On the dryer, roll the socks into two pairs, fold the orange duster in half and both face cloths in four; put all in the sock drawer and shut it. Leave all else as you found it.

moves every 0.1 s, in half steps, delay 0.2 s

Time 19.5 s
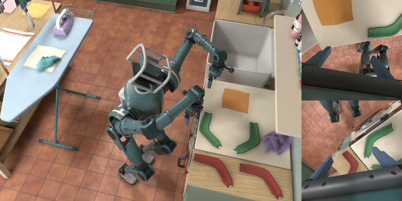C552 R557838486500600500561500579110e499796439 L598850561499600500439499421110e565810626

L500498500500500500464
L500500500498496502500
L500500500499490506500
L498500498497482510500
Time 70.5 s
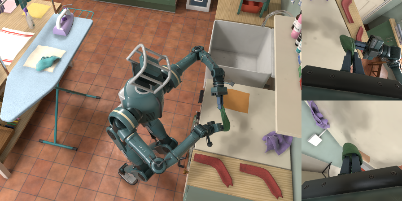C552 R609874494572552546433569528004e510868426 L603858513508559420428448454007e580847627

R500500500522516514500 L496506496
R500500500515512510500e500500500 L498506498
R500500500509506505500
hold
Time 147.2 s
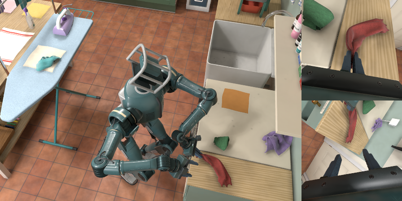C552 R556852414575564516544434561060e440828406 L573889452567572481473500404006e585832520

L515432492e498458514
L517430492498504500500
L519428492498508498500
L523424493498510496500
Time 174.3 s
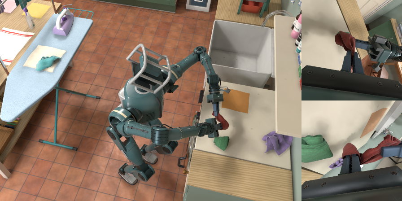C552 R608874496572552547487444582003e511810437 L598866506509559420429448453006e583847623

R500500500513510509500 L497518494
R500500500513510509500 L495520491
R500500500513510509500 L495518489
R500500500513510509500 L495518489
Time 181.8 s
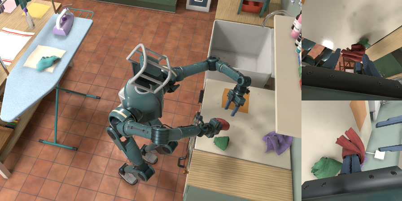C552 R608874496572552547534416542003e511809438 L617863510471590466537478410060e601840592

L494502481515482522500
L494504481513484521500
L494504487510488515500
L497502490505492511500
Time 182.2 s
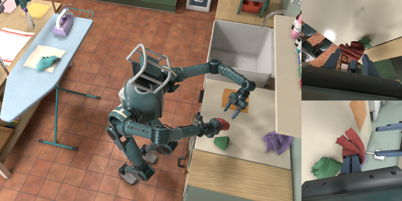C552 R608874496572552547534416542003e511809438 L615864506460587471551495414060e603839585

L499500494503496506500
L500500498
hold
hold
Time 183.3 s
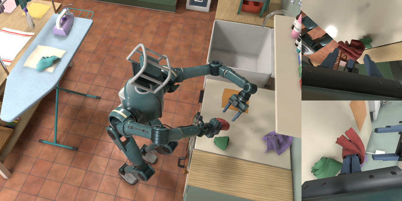C552 R608874496572552547534416542003e511809438 L615865504457586472554500416078e603840583

L493520489e500500500
L491520489
L491520489
L491522489
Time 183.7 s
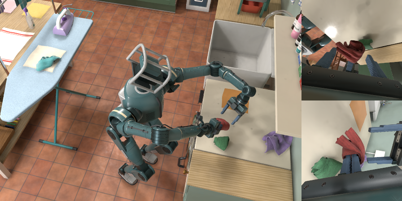C552 R608874496572552547534416542003e511809438 L613869502457586472554500416082e603841583

L491524489
L489524489
L489524489
L489524491
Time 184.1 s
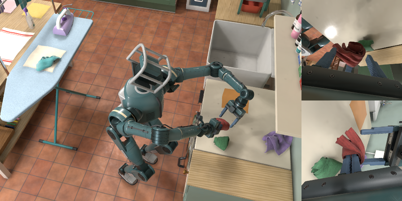C552 R608874496572552547534416542003e511809438 L611874499457586472554500416082e603843582

L489526491
L489524493
L489522493
L491518495
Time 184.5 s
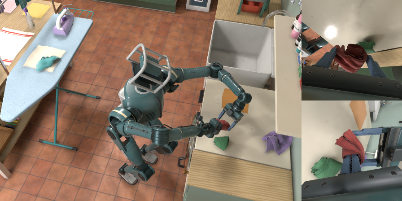C552 R608874496572552547534416542003e511809438 L608879497457586472554500416082e604845582

L496512496
L498506498
hold
hold
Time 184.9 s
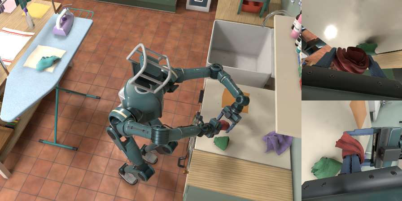C552 R608874496572552547534416542003e511809438 L607882496456586472554500416082e604846582

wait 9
L500500500500500500460
L500500498500500500460
L500500498500500500460
L500500498500500500490
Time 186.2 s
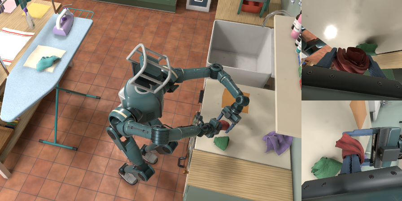C552 R608874496572552547534416542003e511809438 L607882496456586472554500416071e604846582

L502500500500500500490
L500500500500500500490
L500500500500500500490
L500500500500500500490
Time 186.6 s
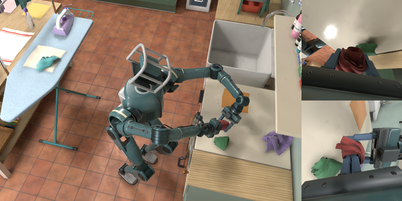C552 R608874496572552547534416542003e511809438 L607882496456586472554500416050e604846582

L500500500500500500490
L500500500500500500490
L500500500500500500490
L498500502500500500490
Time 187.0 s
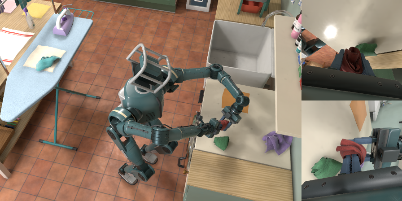C552 R608874496571552547534416542003e511809438 L607882496457586472554500416040e604846582

L498500502500500500490
L498500502500500500490
L496500500500500500490
L496500500500500500490
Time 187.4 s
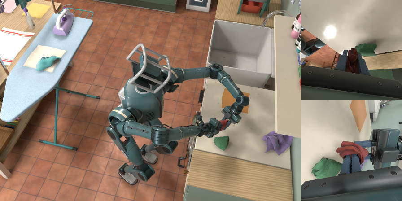C552 R607874496571552548533416542003e511809438 L607883496457586472555500416023e604846582

L496498498500502500491
L496498498500502500492
L496498498498502500493
L496498498498500500493
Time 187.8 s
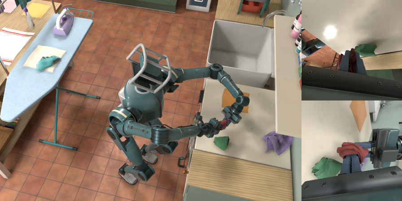C552 R607874496571552547533416542003e511809438 L607883496457586472555500416014e604846582

L496498496498500500493
L498498496
hold
L496498496
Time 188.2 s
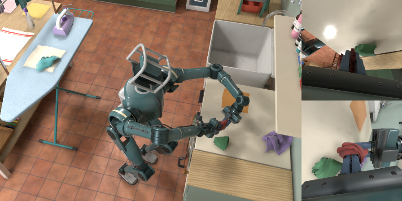C552 R607874496571552547533416542003e511809438 L607883496457586472555500417013e604846582

L496498496
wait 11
R504502502500502500511
hold
hold
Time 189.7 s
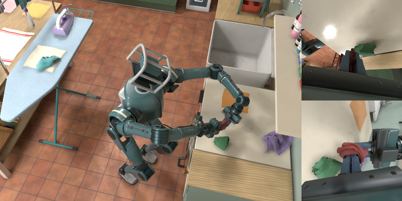C552 R608874496571552547534416542004e511809438 L607883496457586472555500417013e604846582

hold
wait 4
R502500502500500500496
hold
hold
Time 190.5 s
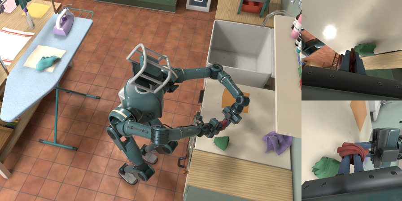C552 R608874496571552547534416542008e511809438 L607883496457586471555500417012e604846582

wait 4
R504500502500500498506
hold
R502500502498498498497
R500500500493496495497
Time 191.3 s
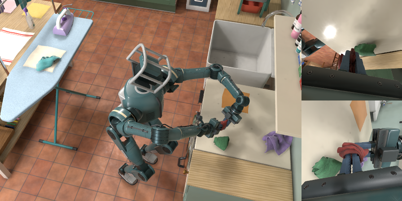C552 R608874496572552547533416542010e511809438 L607883496457586471555500416012e604846582

R500498500489492491500
R500498498487490491503
R500498498487490491500 L498498498
R498498500487490489500
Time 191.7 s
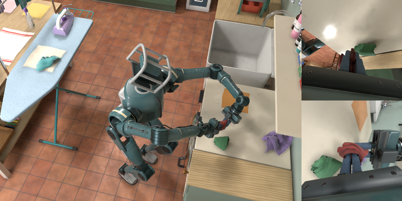C552 R607873496572552547528417548006e510809437 L607883496457586471555500416012e604846582

R498498498487490489500
R498498498485490492500
R498496498485490492500
R498496498487490491500
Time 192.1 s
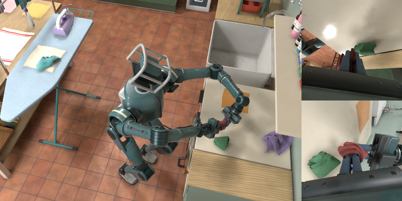C552 R607873495572551547519421558006e510808437 L607882495457586471555499416012e604846582

R498498498487490491500
R496498498487490491500
R496496498487492491500
R496496496487490491500
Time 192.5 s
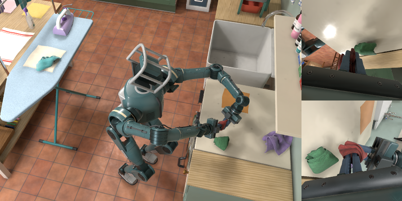C552 R606873495571552547509427567006e509808437 L607882495457586471555499416012e604846582

R496496498489492493500
R498498498
hold
R500500500500500498500
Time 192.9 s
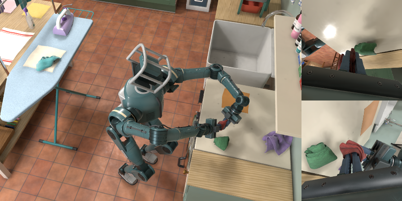C552 R605872494571552547501432574006e509807436 L607882495457586471555499416011e604846582

hold
hold
hold
hold
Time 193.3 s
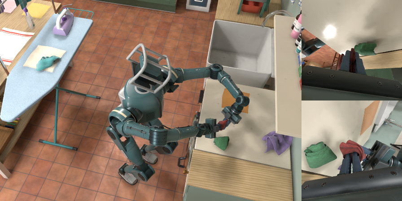C552 R606872494572552547501432574006e509808436 L607882495457586471555499416011e604846582

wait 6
R498498498496496496500
R496496496489492493500
R496496496487490491500
R496496496487490491500
R496496496487490491500
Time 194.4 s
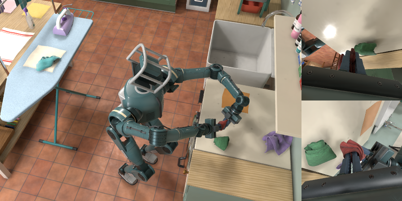C552 R605872494572552547495437578006e508807435 L607882495457586471555499416011e604846582

R496496496485490492500
R496498498485490492500
R496498498487490491500
R496496496487490491500
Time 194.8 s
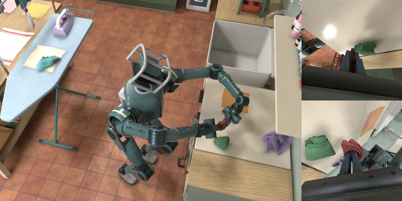C552 R604871493572552547485446583006e507806435 L607882495457586471555499416011e604846582

R496496496487490491500
R496496496489492491500
R494496497491492493500
R494496497489492495500
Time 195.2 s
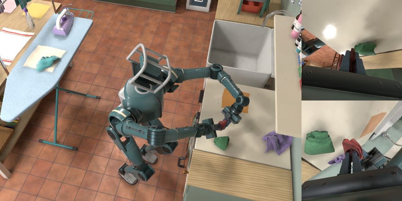C552 R603870493572551547476455586006e506806434 L607882495457586471555499416011e604846582

R494494497489494495500
R494494497491494493500
R493494495491494493500
R489494493493494495500
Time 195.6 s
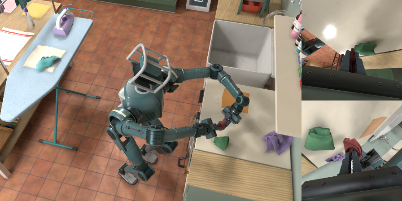C552 R602869492572552547470463588006e504805434 L607882495457586471555499416011e604846582

R487490491496496496500
R480486488496496498500
R476484485496498498500
R472480483496498498500
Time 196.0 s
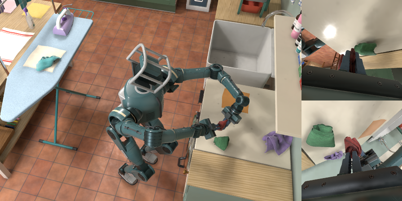C552 R599867490572552547466468588006e501803432 L607882495457586471555499416011e604846582

R469478479496498498500
R474480483498498498500
R480488488
R491494495
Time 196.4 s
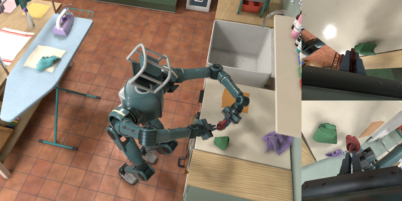C552 R593863486572552547464471588006e494799430 L607882495457586471555499416011e604846582

R498498498
hold
hold
R493496493496498498520
R486492486487496495500
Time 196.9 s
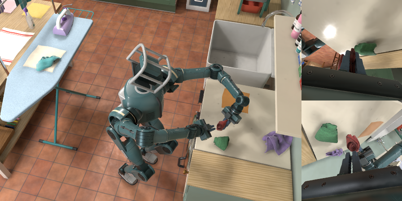C552 R592862485572552547464470588006e493799429 L607882495457586471555499416011e604846582

R477488477481492492500 L500500500
R472486469475490489500
R468482464470488487500
R465480462468486486500
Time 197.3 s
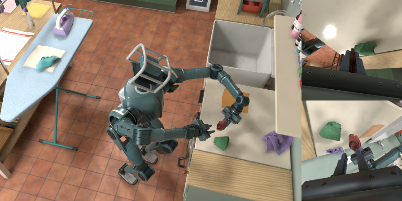C552 R587860481572553544458484589026e487795429 L607882495457586471555499416011e604846582

R468482466468486486500
R470484465466488486500
R474486469466488488500
R478486470466486488500
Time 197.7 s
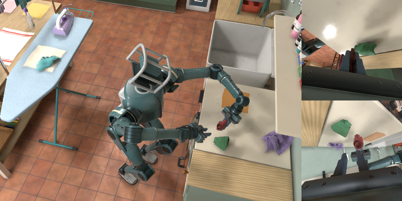C552 R580856473574555537449510586026e477790430 L607882495457586471555499416011e604846582

R481490474466486488500
R485494476468486488500
R487496479469484490500 L496500498498504496500
R489496479467484492500 L491500495495508493500
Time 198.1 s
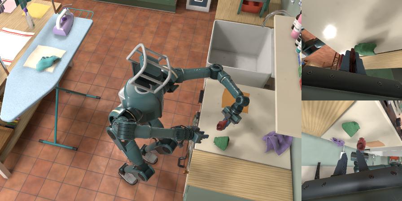C552 R576854467576557531443535574026e470787431 L607882495457586471555499416011e604846582

R490496481467484494500 L485500492490512487500
R488498483467482494500 L482500488486514484500
R490498481467482494500 L478500486484518480500
R490496481467484494500 L478500484483518478500
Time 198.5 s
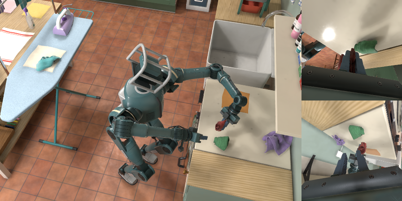C552 R574853463576559527438555556026e467785433 L604882494462587469548490413011e603846583

R492496483467484494500 L480498484481518478500
R492498485465482494500 L480498484481520478500
R492498487465482494500 L480500484481520478500
R492498487467482494500 L482500482481520478500
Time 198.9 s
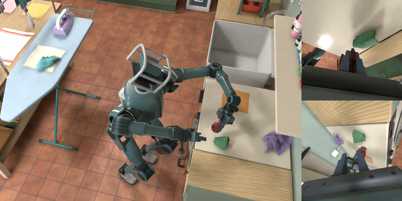C552 R572852459576562521435569532026e465783436 L600882490471588462532471410011e603847585

R495498489467482494500e492498501 L484498482481520476500
R495498489467484494500e492500499 L484498482483520476500
R495498491469484494500e492500501 L484500482483520478500
R497498490467482494500e494498503 L486500482483520478500
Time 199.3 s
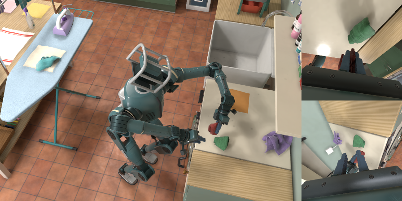C552 R570852456576563515436577505026e463782437 L596882487480587454513456411011e603848587

R499500490467482494500e496498502 L488498481481520478500
R499500494467482494500e498500500 L487498479482518480500
R498500496467480496500e496512482 L485506478482514486500
R500500496470478498500e493526461 L485516476485508494500
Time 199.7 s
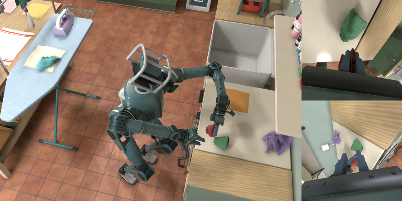C552 R570852454578562510441578478026e462782437 L593882483486583445493444417011e602849588

R501502492470478500500e494536450 L485530474486506498500
R501502494468478500500e496540450 L487538473484506498500
R502502496468476500500e499540454 L489538477484506498500
R502502496470476500500e501538460 L492534483484506500500
